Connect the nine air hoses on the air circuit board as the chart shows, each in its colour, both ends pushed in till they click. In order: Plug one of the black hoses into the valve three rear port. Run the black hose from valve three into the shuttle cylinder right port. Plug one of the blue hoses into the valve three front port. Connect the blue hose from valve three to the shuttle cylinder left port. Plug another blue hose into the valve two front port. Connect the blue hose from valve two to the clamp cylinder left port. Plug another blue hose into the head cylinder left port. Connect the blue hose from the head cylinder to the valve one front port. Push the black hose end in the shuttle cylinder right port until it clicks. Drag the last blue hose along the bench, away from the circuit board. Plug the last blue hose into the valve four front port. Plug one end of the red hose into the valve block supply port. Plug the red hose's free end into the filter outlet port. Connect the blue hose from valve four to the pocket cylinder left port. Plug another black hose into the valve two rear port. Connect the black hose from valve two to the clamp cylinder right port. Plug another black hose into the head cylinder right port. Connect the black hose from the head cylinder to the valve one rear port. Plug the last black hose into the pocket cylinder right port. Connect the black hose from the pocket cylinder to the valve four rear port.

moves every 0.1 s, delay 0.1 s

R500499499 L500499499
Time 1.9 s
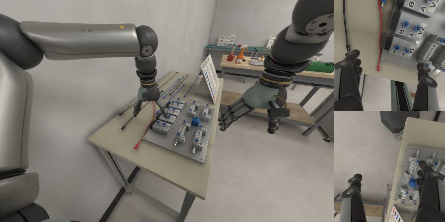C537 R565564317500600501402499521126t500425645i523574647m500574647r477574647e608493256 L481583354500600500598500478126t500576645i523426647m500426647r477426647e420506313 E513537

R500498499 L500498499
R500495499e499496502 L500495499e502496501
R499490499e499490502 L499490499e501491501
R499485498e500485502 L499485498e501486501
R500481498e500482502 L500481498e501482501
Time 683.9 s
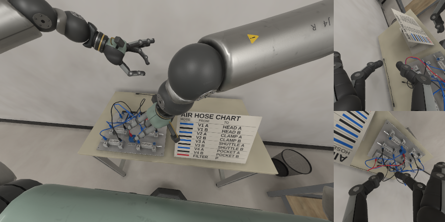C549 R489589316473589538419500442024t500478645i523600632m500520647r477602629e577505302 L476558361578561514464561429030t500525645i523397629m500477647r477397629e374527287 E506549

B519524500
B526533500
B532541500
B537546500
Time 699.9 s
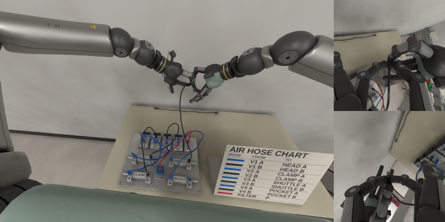C549 R529577361439566544521567428006t500486629i523578646m500509631r477577646e629537280 L526575356578561514560434456010t500515646i523397629m500487647r477397629e404513308 E506549

Lt500484492i500506505m500523487r500506505
Lt500482491i500506505m500525486r500506505
Lt500482492i500506505m500525487r500506505
Li500506505r500506505
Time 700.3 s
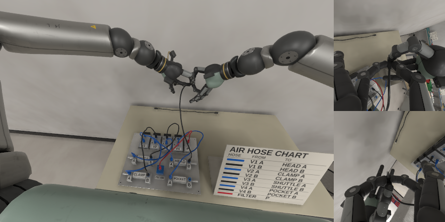C549 R529577361439566544521567428006t500486629i523578646m500509631r477577646e629537280 L526575356578561514560434456007t500514645i523402633m500489646r477402633e404513308 E506549

Li500507505r500507505
Li500507504r500507504
Li500507504r500507504
Rt500504498m500494497 Li500507504r500507504
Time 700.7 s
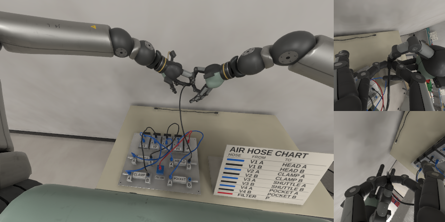C549 R529577361439566544521567428006t500486629i523578646m500509631r477577646e629537280 L526575356578561514560434456007t500514645i523410639m500489646r477410639e404513308 E506549

Rt500500501m500499500 Li500507504r500507504
Rt500499500m500501500 Li500507504r500507504
Li500506503r500506503
Rt500499499m500500499
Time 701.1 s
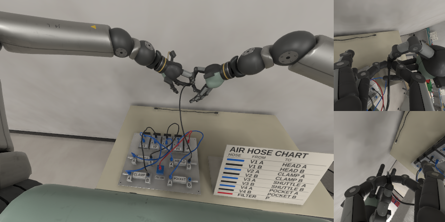C549 R529577361439566544521567428008t500485629i523578646m500511632r477577646e629537280 L526576356578562514560434456006t500513645i523418643m500489647r477418643e404513308 E506549

Rt500498499m500501499
Rt500494500i500502499m500505499r500502499
Rt500490500i500513493m500511499r500513493
Rt500489500i500514492m500512499r500517490
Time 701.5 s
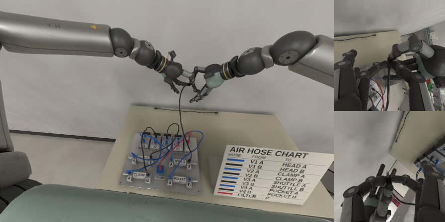C549 R529577361439566544521567428012t500483629i523578646m500512631r477577646e629537280 L526575356578561514560434456006t500513645i523421645m500489647r477421645e404513308 E506549

Rt500493501i500514492m500508500r500517490
Rt500498500i500513491r500513491
Ri500511492r500510493
Rr500507494
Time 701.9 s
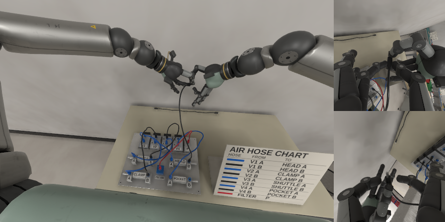C549 R529577361439566544521567428031t500474629i523594636m500523631r477595635e629537280 L526575356578561514560434456006t500513645i523421645m500489647r477421645e404513308 E506549

Ri500504496
Ri500503497
Ri500503497
Ri500503498
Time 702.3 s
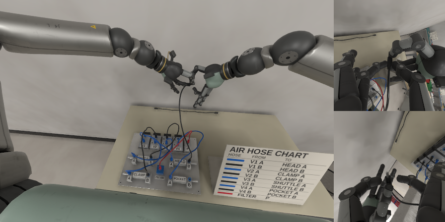C549 R529577361439566544521567428030t500475629i523599633m500523631r477602629e629537280 L526575356578561514560434456006t500513645i523421645m500489647r477421645e404513308 E506549

R500500499
R502501501i500504496
R507502503i500502498
R514501505
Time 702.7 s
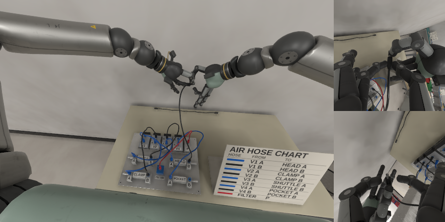C549 R530578361439566544521567428030t500475629i523602630m500523631r477602629e629538280 L526575356578561514560434456006t500513645i523421645m500489647r477421645e404513308 E506549

R522500507499499500500
R526493503499496501500 L499499498501500502500
R527480494499492502500 L498499497502500505500
R525468484500489503500 L495497494504500511500
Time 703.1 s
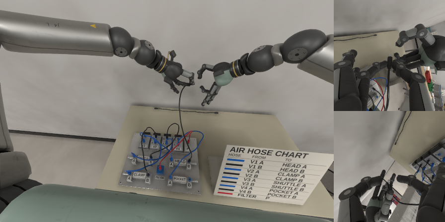C549 R540576363437566541523566428030t500475629i523602629m500523631r477602629e632539276 L526575356576563514562435455006t500513645i523421645m500489647r477421645e404512308 E506549

R522460477500487504500 L492496490507499517500
R517463478500488504500 L490495487509499523500
R510473484501491504500 L488495487510499526500
R505486491500495502500 L487495488509499527500e545458479
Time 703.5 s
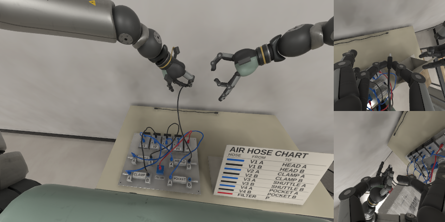C549 R548561355428562529531568433030t500475629i523602629m500523631r477602629e636536269 L522575353557579523577460450006t500513645i523421645m500489647r477421645e411501304 E506549

R501494497500498501500 L486497488508498527500e548462477
R499498499 L484498488504494523500e544471480
L482498487497489518500
L480499486491483513500
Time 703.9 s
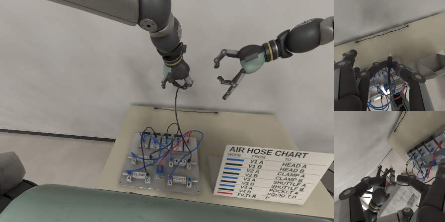C549 R549559354426561527532569435030t500475629i523602629m500523631r477602629e636536268 L514574348523592532588494453006t500513645i523421645m500489647r477421645e428485295 E506549

L478501486486479509500
L477502487484477506500
L477504487483477503500
L476505486482477502500
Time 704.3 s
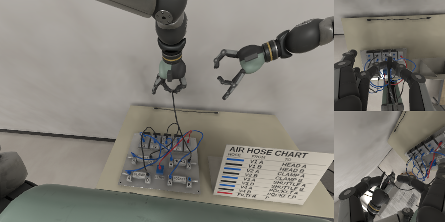C549 R549559354426561527532568435030t500475629i523602629m500523631r477602629e636536268 L505575343504599516599499483006t500513645i523421645m500489647r477421645e436482294 E506549

L475507486482477500500
L476508487483477499500
L475509487483477498500
L474510486483477496500
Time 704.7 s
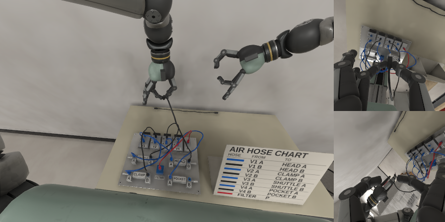C549 R549559354426561527532568435030t500475629i523602629m500523631r477602629e636536268 L495578337503600491598498519006t500513645i523421645m500489647r477421645e430487298 E506549

L474512486483477494500
L473513488484478493500
L473516489486479493500
L473522494489483494500e462528502
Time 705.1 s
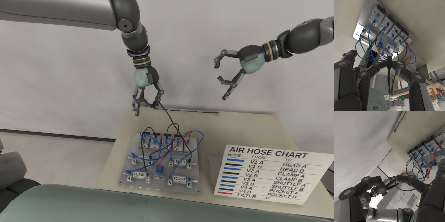C549 R549559354426561527532568435030t500475629i523602629m500523631r477602629e636536267 L486582332517595473588498548006t500513645i523421645m500489647r477421645e412498302 E506549

L472531501492489496500e472525502
L472538508495494497500
L472544514
L472546517499500500500e492531513
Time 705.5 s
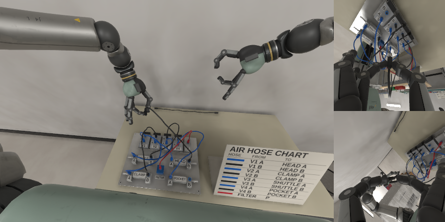C549 R549559354426561527532568435030t500475629i523602629m500523631r477602629e637536268 L474598333529589465577500564006t500513645i523421645m500489647r477421645e399510303 E506549

L471547516499500500500e493538515
L475549512
L482550507500500500500e499532512
L491549501e501534512
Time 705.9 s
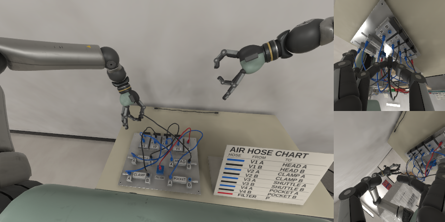C549 R549559354426561527532568435030t500475629i523602629m500523631r477602629e637536267 L463619339530588464577500564006t500513645i523421645m500489647r477421645e395523308 E506549

L499547496
L504542494
L505535493
L504527494
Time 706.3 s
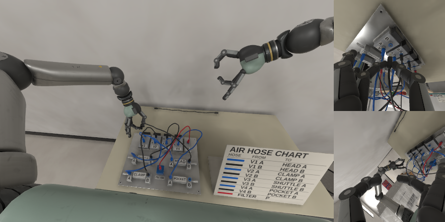C549 R549559354426561527532568435030t500475629i523602629m500523631r477602629e637536267 L462639338530588463577500564006t500513645i523421645m500489647r477421645e395536312 E506549

L503516495
L502508497
hold
L499500499
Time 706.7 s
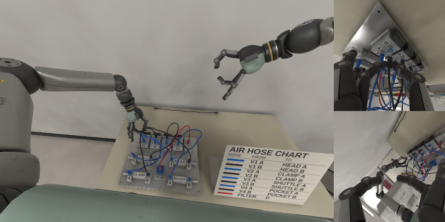C549 R549559354426561527532568435030t500475629i523602629m500523631r477602629e637536267 L464645337530588464577500564006t500513645i523421645m500489647r477421645e397541314 E506549

hold
hold
R499499499
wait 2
L500500498
L501501498499500500500
L502504497498500500500
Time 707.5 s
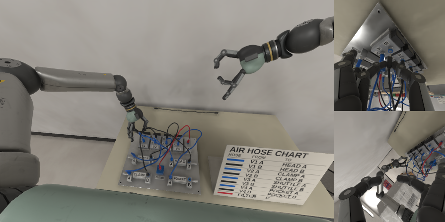C549 R549559354426561527532568435030t500475629i523602629m500523631r477602629e636536267 L464646336530588464577500564006t500513645i523421645m500489647r477421645e396541314 E506549

L503506496497500500500
L503506496497500500500
L503504497498500500500
hold
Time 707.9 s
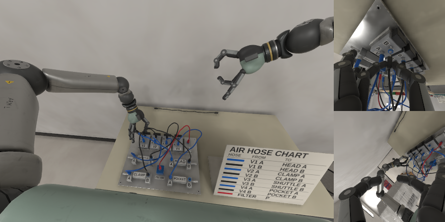C549 R549559354426561527532568435030t500475629i523602629m500523631r477602629e636536267 L465648335530587460577503564006t500513645i523421645m500489647r477421645e399543315 E506549

hold
hold
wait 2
L499501499
L499503499
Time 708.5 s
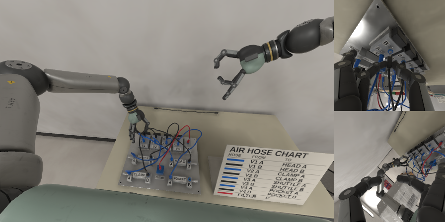C549 R549559354426561527532568435030t500475629i523602629m500523631r477602629e637536267 L465648335530587460577503564006t500513645i523421645m500489647r477421645e399544316 E506549

L499505499
L499505499
L499504499
L499503499
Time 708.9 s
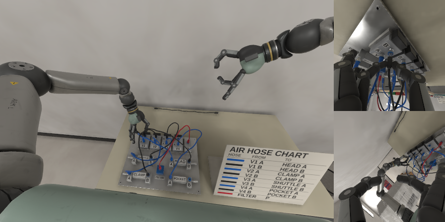C549 R549559354426561527532568435030t500475629i523602629m500523631r477602629e636536267 L465650335530587460577503564006t500513645i523421645m500489647r477421645e399545316 E506549

hold
hold
hold
Lt500477488m500535478
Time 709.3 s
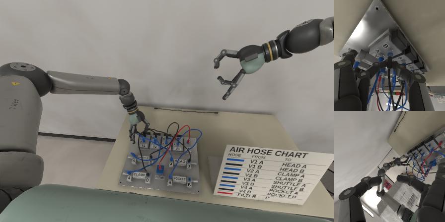C549 R549559354426561527532568435030t500475629i523602629m500523631r477602629e636536268 L465651335530587460577503564006t500513645i523421645m500489646r477421645e399545316 E506549

L500501499t500475486i500501500m500538475r500501500
L500503499
L500505499t500475486m500538474
L499508499
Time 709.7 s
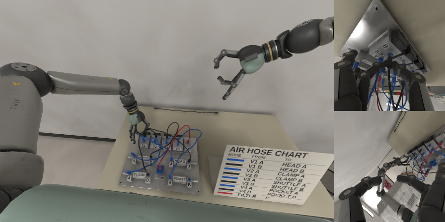C549 R549559354426561527532568435030t500475629i523602629m500523631r477602629e636536268 L465652335530587460577503564006t500513644i523422645m500489646r477422645e400546316 E506549

L499509499
L499510499t500476487m500538475
L499509499
L499505499
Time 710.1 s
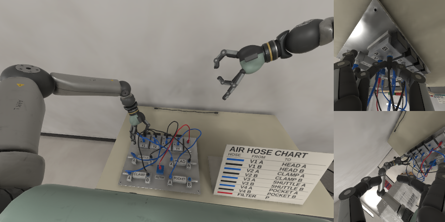C549 R549559354426561527532569435030t500475629i523602629m500523631r477602629e636536268 L466654336530586460577503564005t500512644i523422645m500489646r477422645e400547317 E506549

L499502499
L499500499
L499499499
L499498499
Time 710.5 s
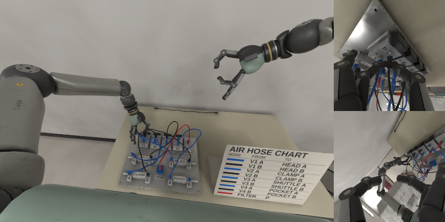C549 R549559354426561527532568435030t500475629i523602629m500523631r477602629e636536268 L465653336530586460577503564005t500512644i523422645m500489646r477422645e400547317 E506549

hold
Lt500475486
hold
Lt500480490m500530483
Lt500493498m500511496
Lt500501500m500500501
Lm500499500
Lt500501499
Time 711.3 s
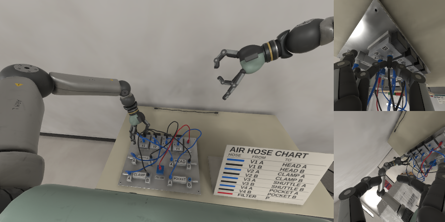C549 R549559354426561527532568435030t500475629i523602629m500523631r477602629e636536267 L465653335530587460577503564009t500514645i523422645m500488647r477422645e400547316 E506549

Lm500500499
Lt500502499i500498499m500498499r500498499
Lt500507500i500491495m500493499r500491495
Lt500509500i500486493m500492499r500483491
Lt500506501i500482489m500494500r500485491
Lt500502501i500486491m500498501r500488492
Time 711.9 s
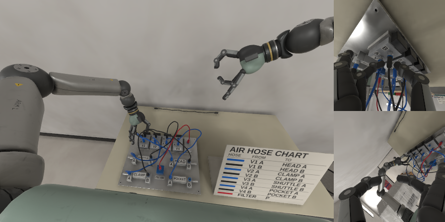C549 R549559354426561527532568435030t500475629i523602629m500523631r477602629e636536267 L465653335530587460577503564022t500521644i523412640m500481646r477411639e400546316 E506549

L498498501i500489492r500490492
L496496503i500493494m500501500
L492493507
L489489511i500498498r500497498
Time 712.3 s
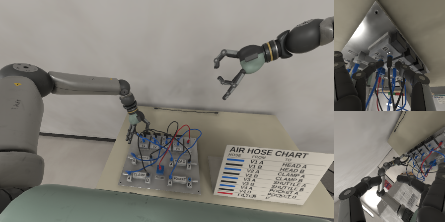C549 R549559354426561527532568435030t500475629i523602629m500523631r477602629e636536267 L465652336530587460577503564024t500522645i523400631m500480647r477400631e400546316 E506549

L487482513e501493500
L487474513e501491499
L489464512e501485498
L492455508
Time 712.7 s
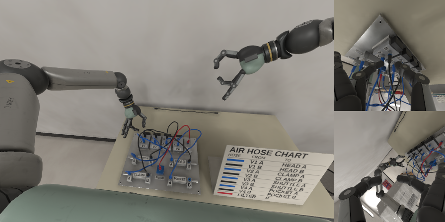C549 R549559354426561527532568435030t500475629i523602629m500523631r477602629e637536267 L459643342530587460577503564023t500522645i523397629m500480646r477397629e399543315 E506549

L496447504
L499441500
L500439499e504464492
L500438499e508463492
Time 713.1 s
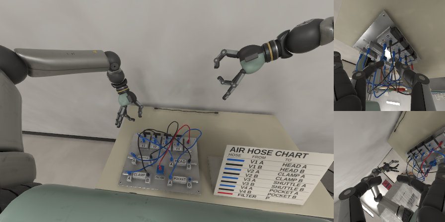C549 R549559354426561527532568435030t500475629i523602629m500523631r477602629e637536267 L457620345530587460577503564023t500522645i523397629m500480646r477397629e397531312 E506549

L500439498e510463491
L501444498e514462490
L501457499e515467492
L500472499e513479495
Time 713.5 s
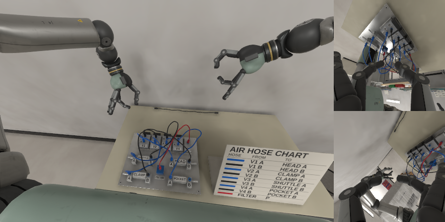C549 R549559354426561527532568435030t500475629i523602629m500523631r477602629e637536267 L457595345530587461577503564023t500522645i523397629m500480646r477397629e399515307 E506549

L499487499
L499496499
hold
hold
